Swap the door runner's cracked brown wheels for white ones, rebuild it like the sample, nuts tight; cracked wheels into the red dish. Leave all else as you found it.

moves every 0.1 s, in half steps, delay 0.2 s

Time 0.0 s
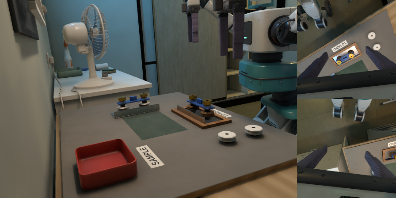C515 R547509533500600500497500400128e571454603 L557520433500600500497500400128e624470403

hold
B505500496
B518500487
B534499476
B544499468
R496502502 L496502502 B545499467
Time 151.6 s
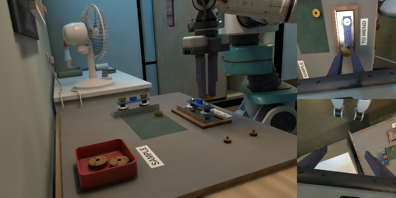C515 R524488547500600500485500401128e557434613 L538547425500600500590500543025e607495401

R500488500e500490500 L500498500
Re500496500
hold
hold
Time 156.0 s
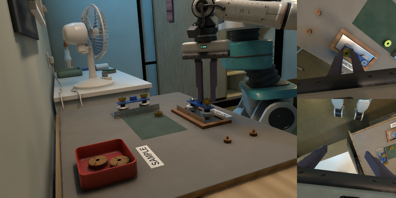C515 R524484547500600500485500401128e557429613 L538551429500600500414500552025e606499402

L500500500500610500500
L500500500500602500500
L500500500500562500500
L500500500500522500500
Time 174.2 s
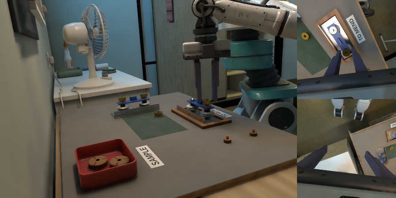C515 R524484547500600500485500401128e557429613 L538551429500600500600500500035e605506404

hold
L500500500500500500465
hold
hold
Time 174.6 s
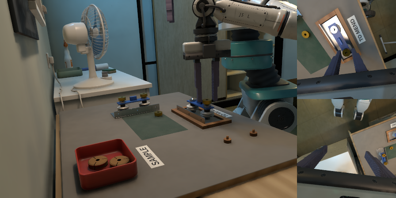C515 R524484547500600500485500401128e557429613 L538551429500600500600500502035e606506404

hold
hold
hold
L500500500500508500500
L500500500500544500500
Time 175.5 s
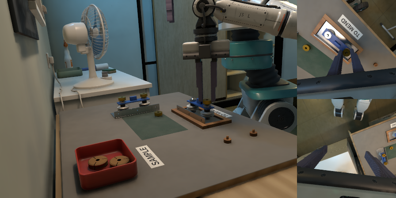C515 R524484547500600500485500401128e557429613 L538551429500600500591500460025e606506404

L500500500500606500500e502488497
L500500500500606500500
L500500500499604502500
L500500500500604500500
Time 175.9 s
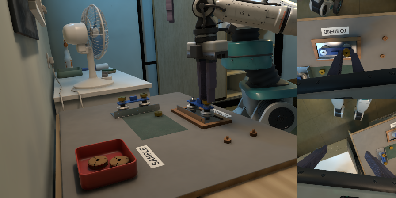C515 R524484547500600500485500401128e557429613 L538551429500600500535500406025e606503404

L500500500500604500500e500490497
L500500500500604500500
L500500500500606500500
L499500502500606500500e500492497
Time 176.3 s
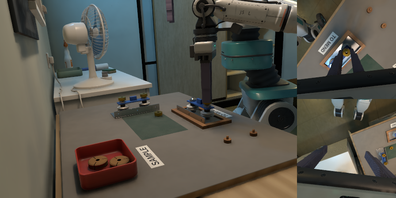C515 R524484547500600500485500401128e557429613 L538551429500600500457500409025e606502403

L499500502500604500500
L500500500500604500500
L500500500500604500500e504492498
L500500500500604500500e503500500
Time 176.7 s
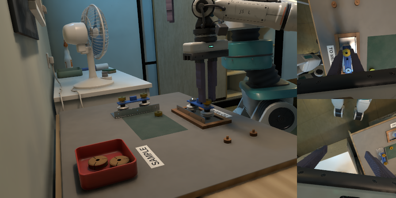C515 R524484547500600500485500401128e557429613 L538551429500600500405500467025e606500403

L500500500500606500500
L499500502500606500500
L500500500500604500500
L500500500500604500500
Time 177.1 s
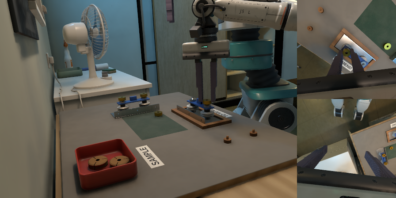C515 R524484547500600500485500401128e557429613 L538551429500600500411500545025e606500403

L500500500500604500500
L500500500500606500500
L500500500500598500500
L500500500500560500500
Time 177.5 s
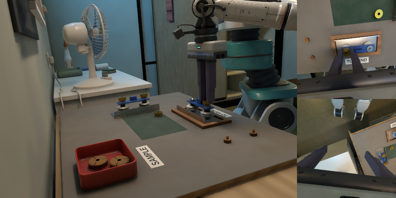C515 R524484547500600500485500401128e557429613 L538551429500600500470500595025e607500403

L500500500500520500500
hold
hold
L500500500500500500510
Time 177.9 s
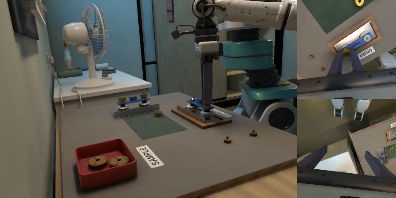C515 R524484547500600500485500401128e557429613 L538551429500600500506500600025e607500403

hold
hold
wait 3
L500500500500478500500
L500500500500436500500
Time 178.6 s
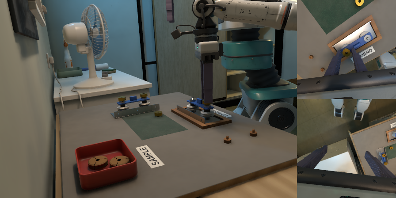C515 R524484547500600500485500401128e557429613 L538551429500600500506500600035e607500403

L500502500500406500500e500500500
L500500500500398500500
L500500500500398500500
L500500500500396500500
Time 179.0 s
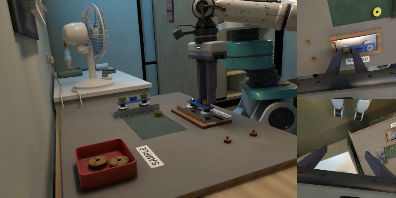C515 R524484547500600500485500401128e557429613 L538551429500600500456500590035e607500403

L500500500500396500500e500504500
L500500500500398500500
L500500500500398500500
L500500500500396500500
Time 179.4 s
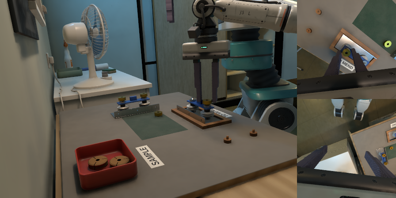C515 R524484547500600500485500401128e557430613 L538551429500600500405500532035e606501403

L500500500500396500500e499504502
L500500500500398500500
L500500500500398500500
L500500500500398500500
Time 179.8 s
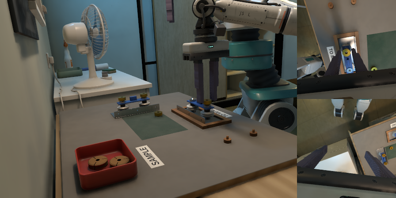C515 R524484547500600500485500401128e557430613 L538551429500600500410500456035e606503403

L500500500500398500500e499504502
L500500500500396500500
L500500500500396500500
L500500500502398501500
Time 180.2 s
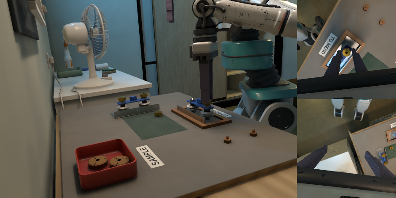C515 R524484547500600500485500401128e557429613 L538551429500600500467500405035e606505404

L500500500502398501500e500496500
L500500500501396498500e503480492
L500500500501396498500
L500500500500398500500
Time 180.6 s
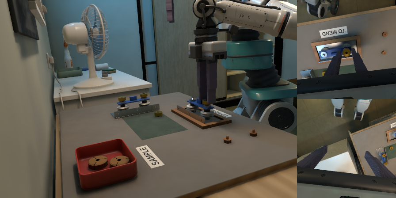C515 R524484547500600500485500401128e557429613 L538551429500600500544500410035e606506405

L500500500500398500500e499506502
L500500500500398500500
L500500500500420500500
L500500500500462500500
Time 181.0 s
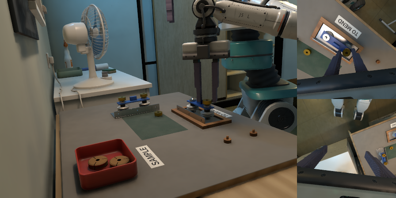C515 R524484547500600500485500401128e557429613 L538551429500600500595500467035e606506404

hold
L500500500500500500500
hold
L500500500500500500465
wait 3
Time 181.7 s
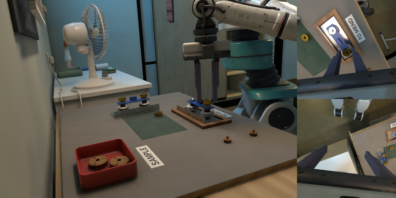C515 R524484547500600500485500401128e557429613 L538551429500600500600500494035e605507405

hold
hold
L500500500500524500500
L500500500500564500500
